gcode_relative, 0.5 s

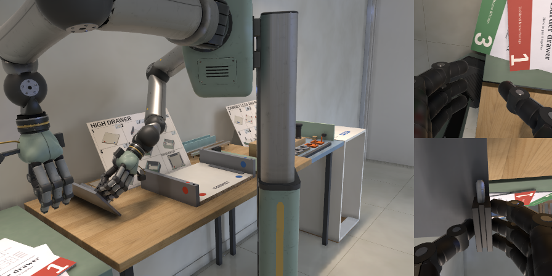R 422 47 108, 47 66 -58, -81 58 0, 12, tips 0 -15 144, 23 15 146, 0 15 146, -23 15 146. L 389 393 232, -6 2 -100, 83 -55 -6, 34, tips 0 27 145, 23 -25 147, 0 -25 147, -23 -25 146. Base. Camera -27 1035 521, 11 -96 -24, -99 -11 -4

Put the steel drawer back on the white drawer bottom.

T1 G91 G1 X0.3 Y-0.7 Z-0.1 A0.0 B0.0 C0.0 S0.5
T1 M100 (thumb) 0.0 -1.3 1.2
T1 M100 (middle) 0.0 -0.3 -0.9
T2 G91 G1 X66.4 Y-114.7 Z-17.7 A5.1 B8.3 C26.2 S34.1
M100 (base) 0.0 0.1 0.0
